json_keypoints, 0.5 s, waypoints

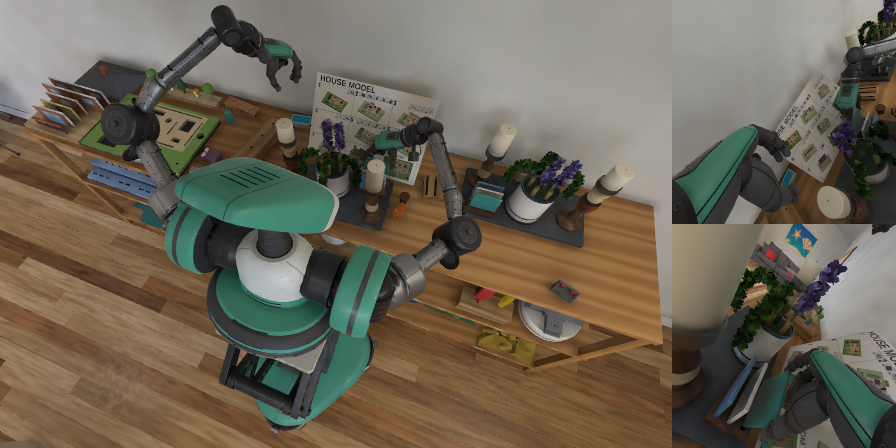R 571 -91 912, -3 15 -99, -5 99 15, 57, tips 15 -2 126, 15 93 126, 7 45 63, -10 42 56, -22 42 51. L 509 176 1200, 4 -1 -100, -89 46 -4, 38, tips 15 -21 124, 24 -73 125, 6 -74 125, -10 -40 66, -22 -39 59. Base. Camera -168 -256 1815, 45 20 -87, 37 -93 -2
{"right": {"points": [574.3, -108.8, 1031.0, 573.0, -129.1, 906.7, 569.1, -53.4, 918.0], "thumb": [15.4, -2.4, 125.6], "index": [15.3, 93.4, 126.3], "middle": [6.5, 45.2, 62.6], "ring": [-9.7, 42.2, 56.2], "little": [-21.9, 41.5, 51.4]}, "left": {"points": [504.4, 176.4, 1320.1, 483.1, 189.0, 1199.1, 534.6, 162.5, 1201.2], "thumb": [15.2, -20.5, 124.2], "index": [23.9, -73.4, 125.0], "middle": [6.4, -73.5, 125.3], "ring": [-9.7, -40.5, 66.3], "little": [-21.6, -39.3, 59.3]}, "base": [0.0, 0.0, 0.000]}

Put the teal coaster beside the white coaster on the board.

{"right": {"points": [548.0, -115.6, 1027.9, 561.5, -126.4, 905.3, 557.2, -65.9, 914.9], "thumb": [15.4, 16.4, 127.7], "index": [16.2, 72.0, 127.1], "middle": [6.5, 45.2, 62.5], "ring": [-9.8, 42.4, 55.9], "little": [-21.2, 40.7, 52.1]}, "left": {"points": [504.5, 175.5, 1320.4, 483.2, 188.1, 1199.5, 534.7, 161.7, 1201.5], "thumb": [15.3, -20.4, 124.1], "index": [23.9, -73.2, 125.0], "middle": [5.9, -73.0, 125.3], "ring": [-9.8, -39.9, 66.1], "little": [-21.2, -39.4, 59.5]}, "base": [0.1, -0.7, 0.000]}
